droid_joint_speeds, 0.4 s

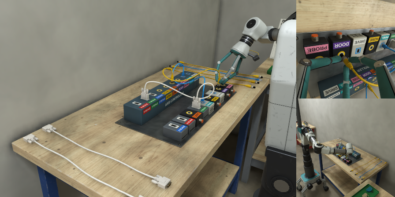R joints 117 106 -124 79 -60 77 88, 386 -572 84, 30 48 -83, 40 73 56, 17, tips 0 -19 200, 11 8 201, -10 8 201. Torso joints 371. Base. Camera -22 609 532, 53 -74 -41, -82 -58 0

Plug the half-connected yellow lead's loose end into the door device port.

[0.00, 0.00, -0.01, 0.00, 0.01, -0.01, -0.01, 0.85, 0.000, 0.000, 0.000, 0.000, 0.000, 0.000, 0.000, 0.000, 0.000, 0.000, 0.000, 0.000, 0.000]
